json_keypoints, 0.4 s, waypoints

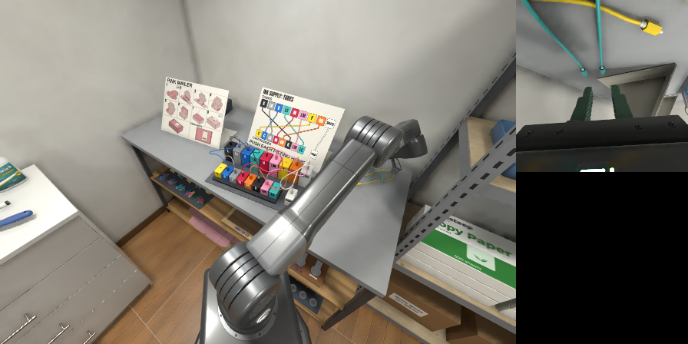R 571 -555 76, 64 39 -66, -51 86 0, 28. Base. Head -7 44. Camera -87 -14 672, 71 -8 -70, -12 -99 0
{"arm": {"points": [493.3, -600.9, 155.1, 582.9, -575.0, 76.0, 558.5, -534.2, 75.9]}, "base": [0.0, 0.0, 0.000], "head": [-0.120, 0.774]}

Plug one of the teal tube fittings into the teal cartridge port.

{"arm": {"points": [495.7, -600.1, 133.2, 587.1, -573.2, 56.4, 562.6, -532.4, 56.4]}, "base": [-0.1, -0.1, 0.000]}
